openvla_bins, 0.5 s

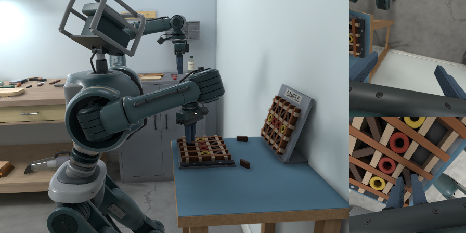R 61 88 1204, 3 95 30, -67 24 -70, 16. L 23 -219 1429, 3 96 29, -4 -29 96, 110. Base. Camera 491, -3 -96 -29

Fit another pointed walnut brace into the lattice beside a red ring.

128 128 128 127 128 128 15 128 128 128 128 128 128 255 128 128 128
